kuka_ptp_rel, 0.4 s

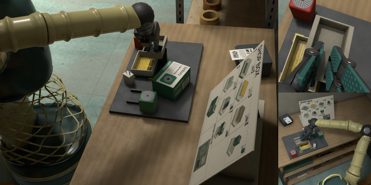R joints 148 42 34 106 -28 -53 126, 714 -178 132, 8 49 -87, 99 -17 0, 15. Torso joints 443. Camera 814 -1222 928, -12 70 -71, 99 7 -10

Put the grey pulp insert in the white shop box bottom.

PTP_REL {A1 2.64, A2 2.76, A3 -2.17, A4 4.30, A5 -2.05, A6 3.41, A7 -0.23}
GRIP(8.7)
